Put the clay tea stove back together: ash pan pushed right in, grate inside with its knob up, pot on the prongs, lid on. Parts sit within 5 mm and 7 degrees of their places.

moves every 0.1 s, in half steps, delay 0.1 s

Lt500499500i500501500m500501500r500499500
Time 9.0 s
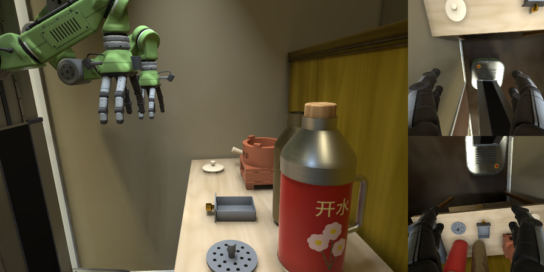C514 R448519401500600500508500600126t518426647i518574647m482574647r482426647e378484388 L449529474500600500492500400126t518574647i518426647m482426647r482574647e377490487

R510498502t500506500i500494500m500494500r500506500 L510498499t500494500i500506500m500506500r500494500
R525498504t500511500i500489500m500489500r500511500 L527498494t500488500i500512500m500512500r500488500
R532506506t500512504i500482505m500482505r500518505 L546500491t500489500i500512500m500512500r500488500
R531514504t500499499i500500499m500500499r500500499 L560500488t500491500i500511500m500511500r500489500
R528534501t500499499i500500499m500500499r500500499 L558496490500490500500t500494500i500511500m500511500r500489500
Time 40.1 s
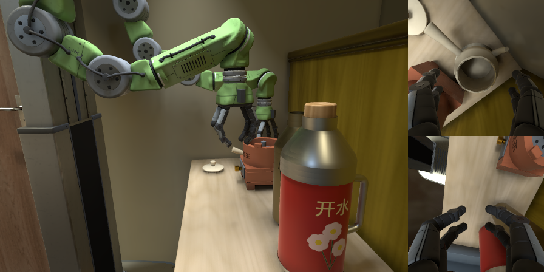C514 R518540408500600501596500526035t518475646i518525647m482525646r482475646e443497401 L559568501500600500570500571126t519574646i518426646m482426646r482574646e483495499

hold
hold
hold
R497500500
L497496500
hold
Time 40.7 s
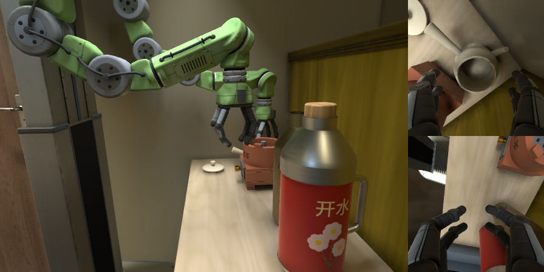C514 R518540408500600500596500526035t518475646i518525647m482525646r482475646e443496401 L559568501500600500570500571126t519574646i518426646m482426646r482574646e482495499

L497498500
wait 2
L496514501
L494532503501500501500
L496548501
L497554500
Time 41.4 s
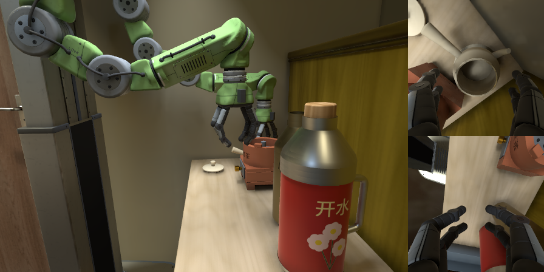C514 R518540408500600500596500526035t518475646i518525647m482525646r482475646e443496401 L559571501499600500570500571126t519574646i518426646m482426646r482574646e483496499

L497548500
L497534500
L497516500
hold
hold
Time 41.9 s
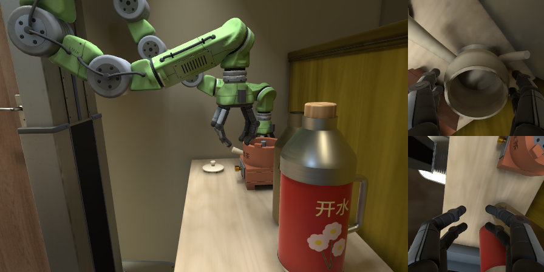C514 R518540408500600500596500526035t518475646i518525647m482525646r482475646e443496401 L559582501499600500570500571126t519574646i518426646m482426646r482574646e485496499

hold
Lt500493500i500506500m500506500r500494500
Lt500488500i500512500m500512500r500488500
Lt500488500i500512500m500512500r500488500
Lt500491500i500511500m500511500r500489500
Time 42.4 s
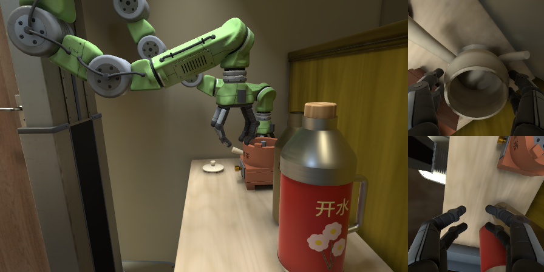C514 R518540408500600500596500526035t518475646i518525647m482525646r482475646e443496401 L559582501499600500570500571110t519563646i518437647m482437647r482564647e485497499

Lt500497501i500505500m500505500r500501500
Lt500499502i500510502m500510502r500490502
Lt500484503i500532501m500531501r500467501
L499498499t500468501i500551495m500551495r500446495
L499490499t500463499i500556492m500555492r500440492
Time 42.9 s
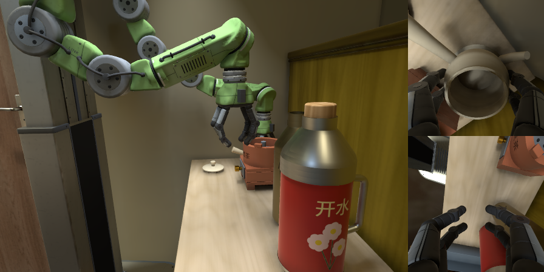C514 R518540408500600500596500526035t518475646i518525647m482525646r482475646e443496401 L559582501499600500570500571105t519562648i518440647m482441647r482562647e485497499

L497474500
L503454500500494497500
L510440499500482497500
L517426498500466500500
L523412495499450501500
